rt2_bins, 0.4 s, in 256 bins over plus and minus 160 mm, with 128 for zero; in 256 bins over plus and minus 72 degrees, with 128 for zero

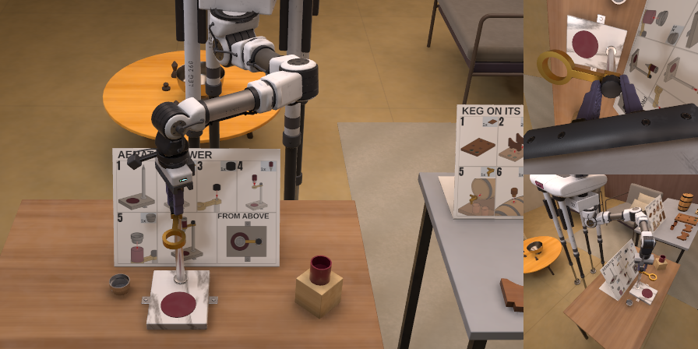R 798 -31 258, 0 0 -100, -80 -60 0, 28. Base. Camera 2090 358 1314, -80 -12 -59, -16 99 2

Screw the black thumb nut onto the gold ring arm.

0 128 128 128 127 128 46 255 128 128 128
